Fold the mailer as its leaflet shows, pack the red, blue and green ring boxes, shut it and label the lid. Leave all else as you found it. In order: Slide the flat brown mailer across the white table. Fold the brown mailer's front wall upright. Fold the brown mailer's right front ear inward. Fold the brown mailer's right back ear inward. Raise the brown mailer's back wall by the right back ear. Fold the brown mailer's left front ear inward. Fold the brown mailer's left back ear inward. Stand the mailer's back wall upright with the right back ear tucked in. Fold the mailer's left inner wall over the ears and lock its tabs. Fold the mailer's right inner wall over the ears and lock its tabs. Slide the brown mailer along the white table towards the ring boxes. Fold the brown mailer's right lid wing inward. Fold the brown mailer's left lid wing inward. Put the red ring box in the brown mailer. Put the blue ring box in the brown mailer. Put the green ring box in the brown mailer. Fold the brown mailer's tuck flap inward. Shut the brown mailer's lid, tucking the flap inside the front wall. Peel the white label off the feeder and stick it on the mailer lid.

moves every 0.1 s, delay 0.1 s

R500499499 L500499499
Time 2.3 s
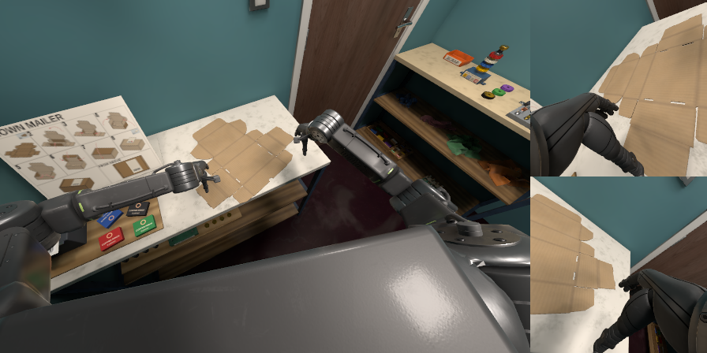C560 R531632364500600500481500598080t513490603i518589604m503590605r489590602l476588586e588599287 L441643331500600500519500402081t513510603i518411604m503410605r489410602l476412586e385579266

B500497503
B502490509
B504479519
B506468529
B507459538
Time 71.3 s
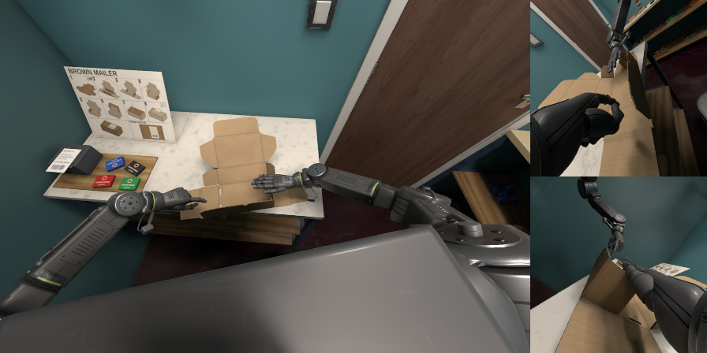C560 R502664325451586487413452508023t542589562i523621581m503629586r485622582l466605570e588601286 L427653306512599507415514450000t528434579i524408602m505466554r492469550l481468546e381594225

L500524464505515488500
L519531475504511491500
L521528499
L513520524
L509510542
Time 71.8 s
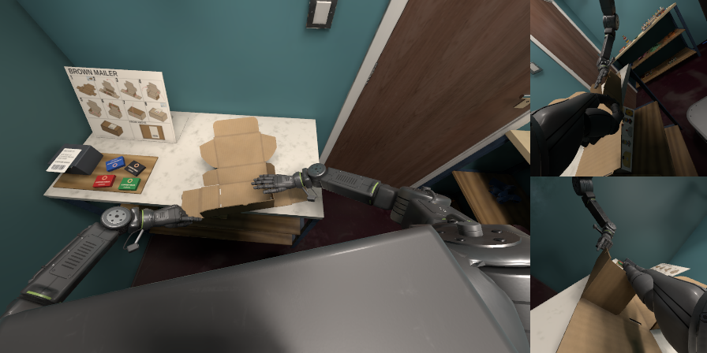C560 R502664325451586487413451508023t542589562i523621581m503629586r485622582l466605570e588601286 L425661295529595510410530468000t528434579i524408602m505466554r492469550l481468546e385597219

L512505549500501500500
L523501547499502500500
L534500541498504500500
Rt498499502 L544499529496506499500
L550500515495508499500
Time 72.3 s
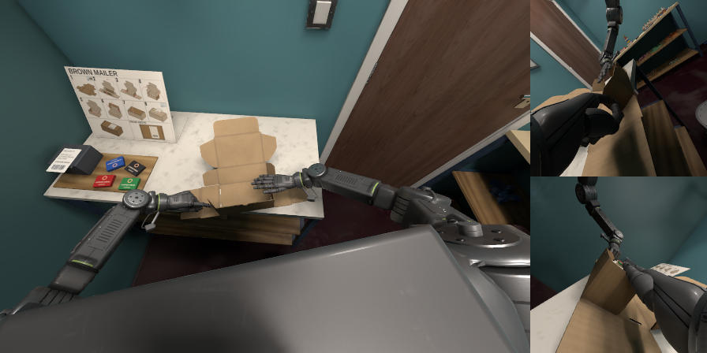C560 R502664325451586487413452508023t542589562i523621581m503629586r485622582l466605570e588601286 L432664311530595508410531471000t528434579i525409602m505466554r492469550l481468546e392605235

L550500497494510499500i499497499
L547501482494510499500i499495498
L533500480495508499500i500495498
Li500496498
Li501496499
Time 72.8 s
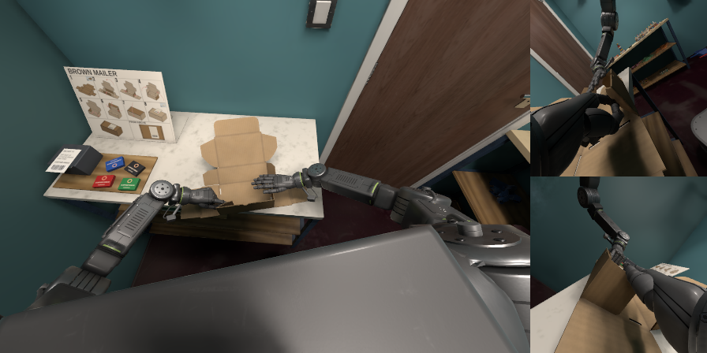C560 R502664325451586487413451508023t541589562i523621581m503629586r485622582l466605570e588601286 L449664311532595497407530479000t528434579i523409602m505466554r492469550l481468546e398609241

hold
Li501499500
Lt500500501i501500500
L499499501501500500500i502499500
L490496513505498499500i502500500
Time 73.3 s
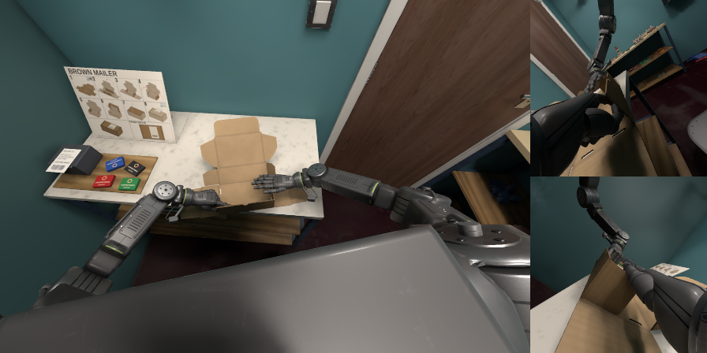C560 R502664325451586487413451508023t541589562i523621581m503629586r485622582l466605570e588601286 L451665309532595495407531480000t528434579i524406601m505466554r492469550l481468546e398609241

L479493526509497499500i502499499
Rt499499503 L467486529510496498500e492492509
L458480522509496498500i500500499
L451475508506497497500i499502501
L448474496504497496500
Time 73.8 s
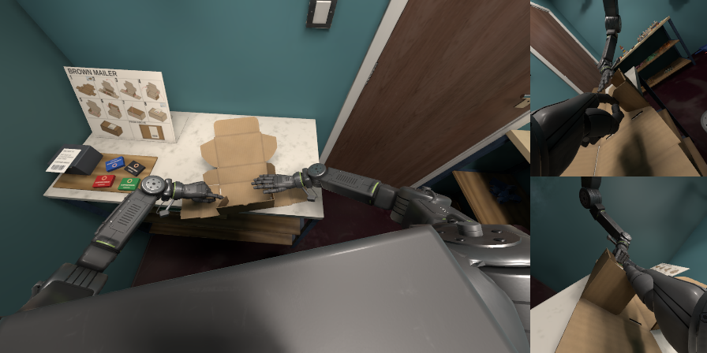C560 R502664325451586487413451508023t542589562i523621581m503629586r485622582l466605570e588601286 L441660317534594506408535480000t528435580i525406601m505466554r492469550l481468546e396607243

L445482487503497493500i499502501
L444492481503496490500e481485482
L442501478503495488500e483484485
L442506477504494487500e483483491
L442509477504493486500e487486497
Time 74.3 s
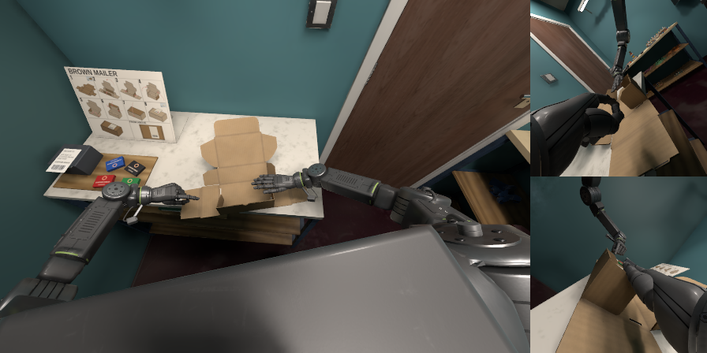C560 R502664325451586487413451508023t542589562i523621581m503629586r485622582l466605570e588601286 L420655312544589512414546477000t528434580i524408602m505466554r492469550l481468546e388602237

L445510478504494486500e490487505
Rt499499503 L457507483503495490500e491488509
hold
Rt499498503 L489501496
Rt498498502
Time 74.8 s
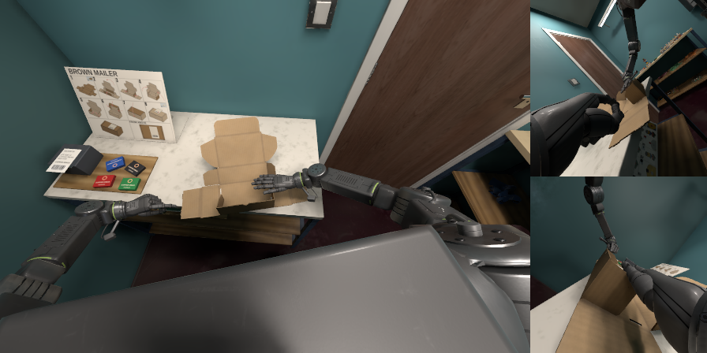C560 R502664325451586487413451508024t544588563i523621581m503629586r485622582l466605570e588601286 L403658306556581520424559474000t528434580i524408602m505466554r492469550l481468546e384596238

Rt499498502
Rt501498503 L500500500
Rt502498503
Rt502498503
Rt499499503 Lt500503504m500500502
Rt498499503 Lt498520517i497501501m500502514r500502508l500501501
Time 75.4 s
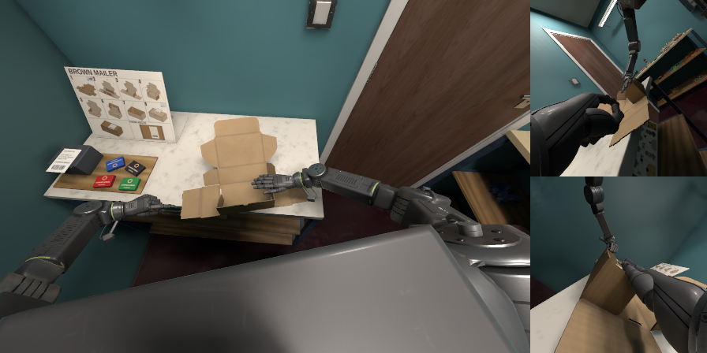C560 R502664325451586487413451508024t544588562i523621581m503629586r485622582l466605570e588601286 L402658306556581520424559474000t528435580i524408602m505466554r492469550l481468546e384596238

Lt493543526i495502502m499484541r499498530l501503518
Lt489563521i494503502m499459548r498473550l499488540
Rt498499502 Lt488555509m499448536r498441543l495455542
Rt498499502 Lt490539499r499443523l493444524
Rt497499502 Lt494520496m500478501l497458502
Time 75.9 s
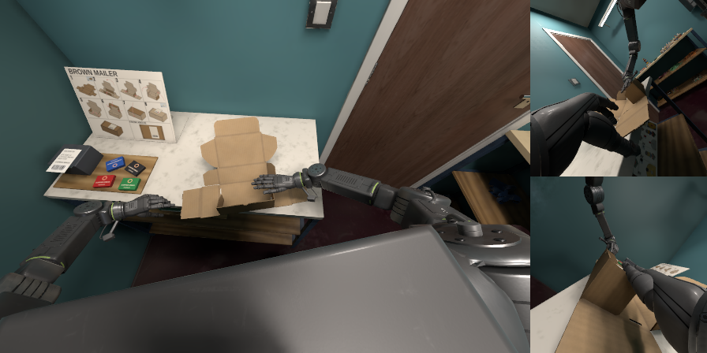C560 R502664325451586487413451508023t542589562i523621581m503629586r485622582l466605570e588601286 L402658306556581520424559474066t517497606i518410604m504426606r490433603l479445592e384596238

Lm500489499r500487498l500484495
Rt498499502 Ll501493496
Li500501501l500496498
Rt500499502 Lt509494502i500497499m500498500l499494497
Lt536473499i502489495m500489498r499495499l499496498
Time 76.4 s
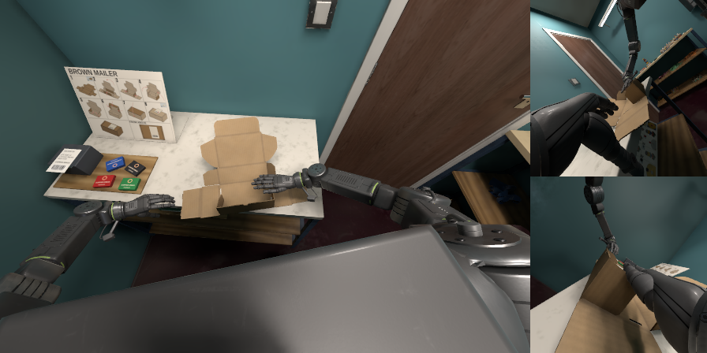C560 R502664325451586487413451508023t540589562i523621581m503629586r485622582l466605570e588601286 L402658306556581520424559474081t513511603i518410604m504411605r490410602l478417589e384596238

Lt550447486i503477485m500477493r498490496l496491495
Lt540427469i504472479m500469486r497475486l493487491
Lt504425460i503478481m500476486r497478487l491484486
Lt484448469i502489489m500483487r497481486l493488489
Lt484476487i501497497m500493494r499494495l496493492
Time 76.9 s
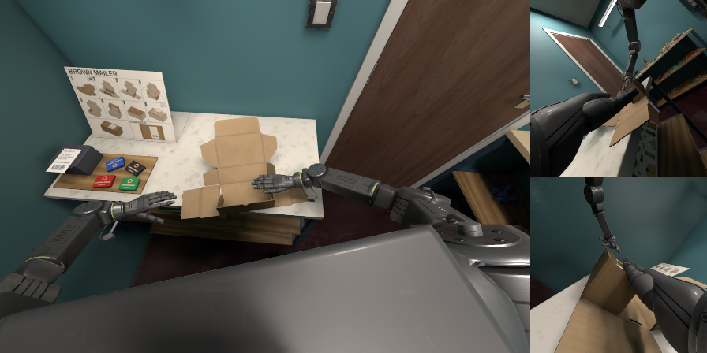C560 R502664325451586487413451508023t541589562i523621581m503629586r485622582l466605570e588601286 L402658306556581520424559474036t564428570i521383585m503378592r487386590l470402578e384596238

Lt491495499i501500500m500501501
Lt495505507i502506506m500532517r501516511l498499499
Lt491511513i502513511m501577507r503560513l503528514
Lt484515513i502519514m501587470r505584484l511561503
Rt499499503 Lt482513510m501560453r505567454l514567475
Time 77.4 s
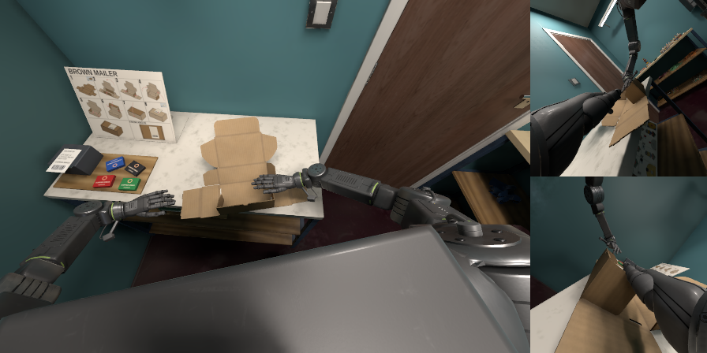C560 R502664325451586487413451508023t541589562i523621581m503629586r485622582l466605570e588601286 L402658306556581520424559474001t545422573i524390593m504427604r488419602l469412584e384596238

Lt486508504i501509505r503531453l508542460
Lt493504501i500508503l504512469
Lt498502499i500506503m500500494l503500487
L501500501t499502500m500499495r500499495l501500495
L506505515499497501500
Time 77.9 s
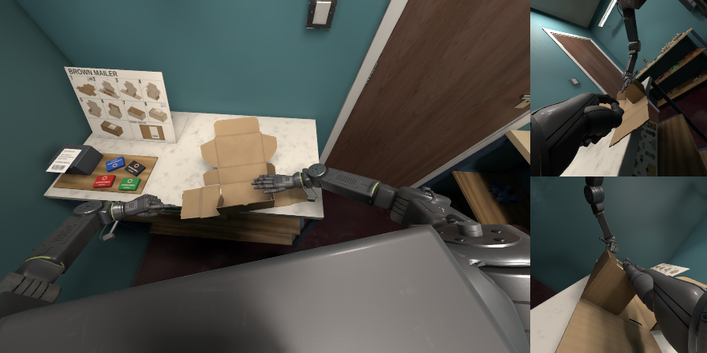C560 R502664325451586487413451508023t542589562i523621581m503629586r485622582l466605570e588601286 L402658306556581520424559474000t528433579i525406602m505467556r492469552l481469548e384596238

L512511533498493503500
L518516550497490505500t500501500
L521518558497488506500
L522519561497487506500
L523519561497487507500
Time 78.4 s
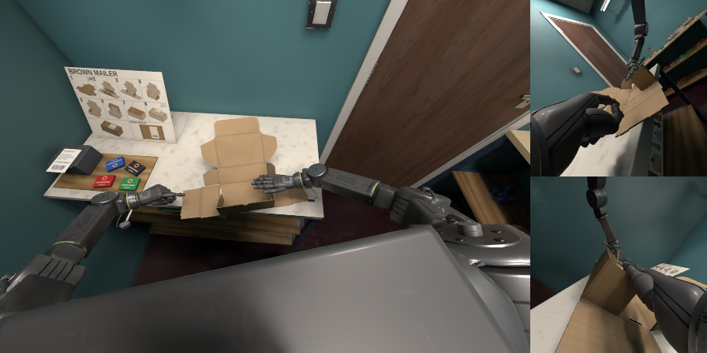C560 R502664325451586487413451508023t542589562i523621581m503629586r485622582l466605570e588601286 L407663320550584522424555465000t528434579i525407602m505466553r492468549l481469546e389599246

L525519559497487507500
L528519554497488507500
L530510532498491505500e512504511
L532496505e489504477
L531481482500496502500
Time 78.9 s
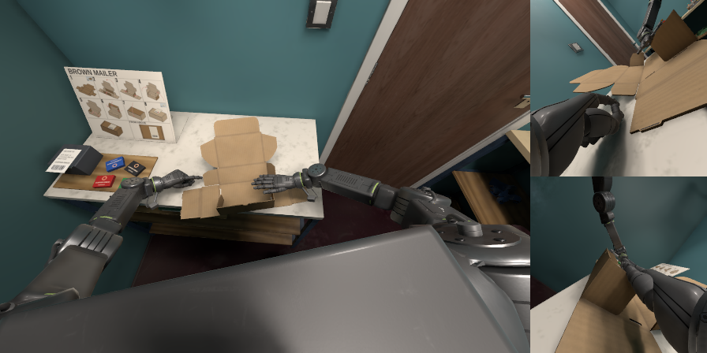C560 R502664324451586487413451508023t542589562i523621581m503629586r485622582l466605570e588601285 L417669340540588526427547451000t528434579i525407602m505466553r492468549l481469546e401602262

L531470469500497501500
L538468468498496503500
Rt499499502 L547471474496494505500
L554480484495492506500i501499499
L556491495494490507500e486479512
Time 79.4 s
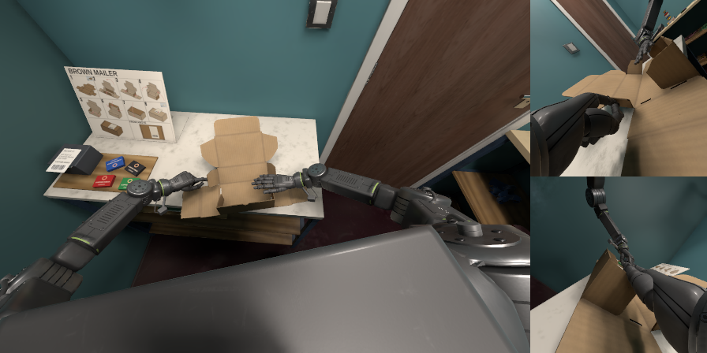C560 R502664325451586487413451508023t542589562i523621581m503629586r485622582l466605570e588601286 L429661332534590525427543446000t528434579i524408603m505466553r492468549l481469546e389599244

L551504507494490506500e498484531
L543516517495491505500i501498499
L530517518497494503500i501498499
L516512512498496502500
Rt498499503 Li501499499
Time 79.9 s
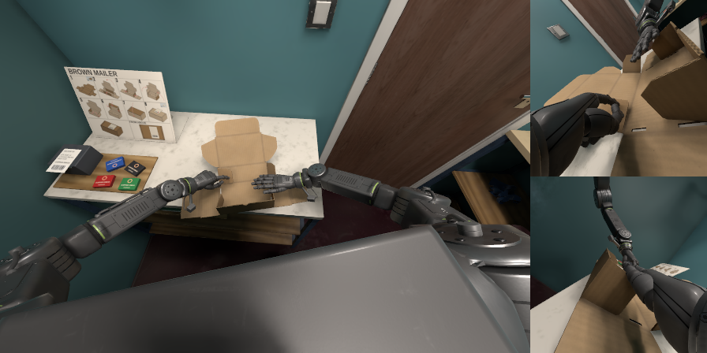C560 R502664325451586487413451508023t542589562i523621581m503629586r485622582l466605570e588601286 L448663334523595522432532434000t528434579i524408602m505466553r492468549l481469546e388595253

hold
L500500500
Li499500500
hold
L499499499
L491488492500505501500i499501500
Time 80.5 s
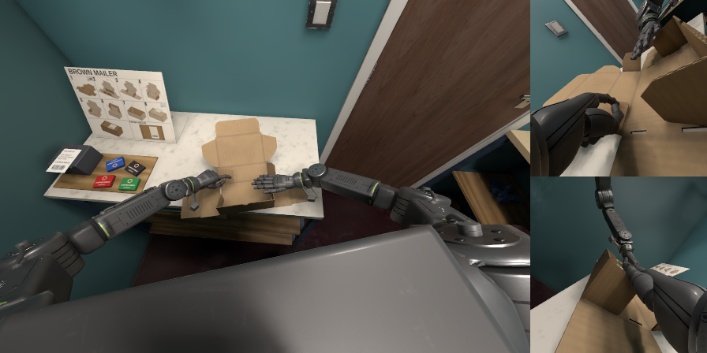C560 R502664325451586487413451508023t542589562i523621581m503629586r485622582l466605570e588601286 L449664335522595521432531433000t528434579i525407601m505466553r492468549l481469546e389595255

Rt499498503 L479472482500510501500
L467461472499509502500i499501501
L460457466498503503500
Rt499499503 L471460465496495504500
L490464467494489504500
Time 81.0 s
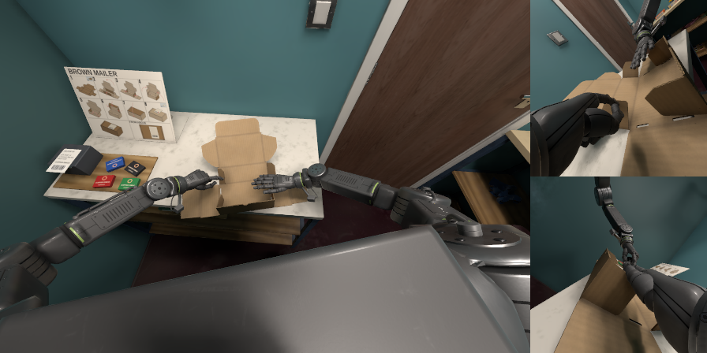C560 R502664325451586487413451508023t541589562i523621581m503629586r485622582l466605570e588601286 L440654328522596519427529438000t528434579i524408602m505466553r492468549l481469546e381588248

Rt498499502 L509467470494484504500
Rt498499502 L522466471494481504500
Rt499499502 L524468474495479504500i501500500
Rt499499502 L516475484497483503500
L508485492
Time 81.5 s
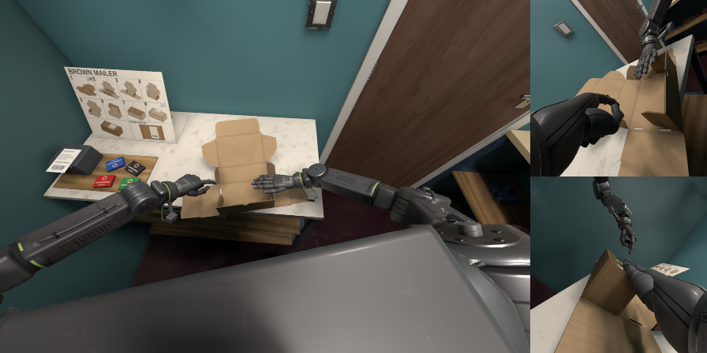C560 R502664325451586487413451508023t541589562i523621581m503629586r485622582l466605570e588601286 L441641316512598514438519424000t528434579i524408602m505466553r492468549l481469546e375581238

hold
hold
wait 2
Lt500500501
L500500500t499508509i498500500m500501506r500501502
Lt497528522i496501502m500497527r500503515l501503507
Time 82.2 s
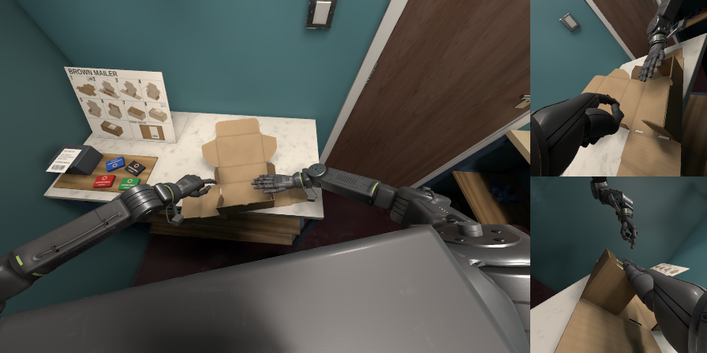C560 R502664325451586487413451508023t541589562i523621581m503629586r485622582l466605570e588601286 L443638314509599514446517418000t528434579i525408602m505466553r492468549l481469546e375582236

Lt491558526i494502502m499478546r499487543l501499528
Lt489564516i495503502m499450544r498455551l497475544
Rt499499503 Lt488552503m499452526r498440537l493448535
Lr499451512l493445514
Lm500483500l498467498
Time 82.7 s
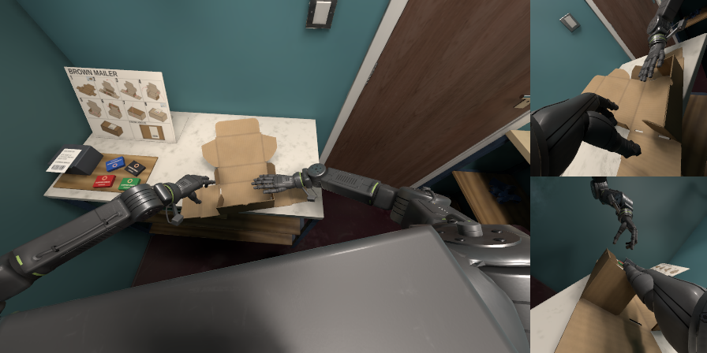C560 R502664325451586487413451508023t541589562i523621581m503629586r485622582l466605570e588601286 L443638314510599514445517418067t517498606i518410604m504427605r490434603l478450591e375582237

Lr500492498l501489496
Rt499498503 Ll501494497
hold
Rt501498503 L509501498499497501500t499490501i500505501m500505500r500506500l500505502
Rt501498503 L527502496496490502500t499484501i500510501m500511500r500512500l500509504
